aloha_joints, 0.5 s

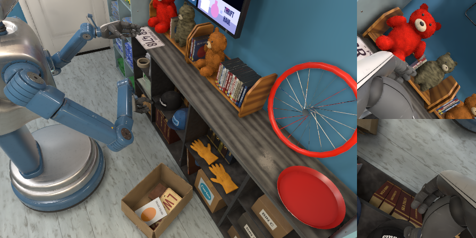R joints 40 21 -72 99 21 -85 -109, 706 -21 458, 87 -3 -48, -48 2 -88, 45, tips 21 34 176, 30 99 178, 6 100 178, -18 100 172, -39 102 155. L joints 10 29 -5 139 21 -51 106, 683 175 934, 56 -83 -4, -83 -56 0, 136, tips 21 15 175, 30 -148 177, 6 -149 178, -18 -150 173, -40 -147 146. Torso joints 128. Camera 201 -1148 1676, 39 56 -74, 87 -50 8
[0.171, 0.515, -0.096, 2.419, 0.373, -0.889, 1.842, 1.00, 0.021, 0.015, 0.175, 0.030, -0.148, 0.177, 0.006, -0.149, 0.178, -0.018, -0.150, 0.173, -0.040, -0.147, 0.146, 0.702, 0.363, -1.248, 1.720, 0.374, -1.483, -1.898, 0.33, 0.021, 0.034, 0.176, 0.030, 0.099, 0.178, 0.006, 0.100, 0.178, -0.018, 0.100, 0.172, -0.039, 0.102, 0.155, 0.128]

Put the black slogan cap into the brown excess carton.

[0.172, 0.515, -0.096, 2.419, 0.374, -0.889, 1.842, 1.00, 0.021, 0.015, 0.175, 0.030, -0.148, 0.177, 0.006, -0.149, 0.178, -0.018, -0.150, 0.173, -0.040, -0.147, 0.146, 0.713, 0.356, -1.256, 1.722, 0.383, -1.475, -1.925, 0.32, 0.021, 0.034, 0.176, 0.030, 0.099, 0.178, 0.006, 0.100, 0.178, -0.018, 0.100, 0.172, -0.039, 0.102, 0.155, 0.128]
